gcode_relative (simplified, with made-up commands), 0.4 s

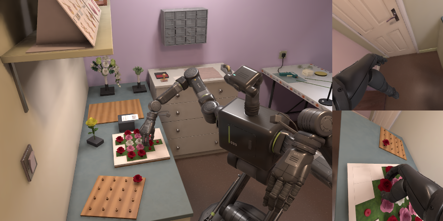R 271 -512 69, 0 0 -100, 94 35 0, 38, tips 15 20 124, 23 73 125, 6 73 125, -10 42 56, -22 42 51. L 453 330 420, 0 0 -100, -100 0 0, 96, tips 15 12 123, 21 -106 124, 4 -106 125, -13 -107 122, -28 -104 102. Base. Camera 1027 518 973, -58 -66 -48, -75 67 -3

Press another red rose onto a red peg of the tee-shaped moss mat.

T1 G91 G1 X2.3 Y1.3 Z-2.8 A0.0 B0.0 C0.0 S23.5
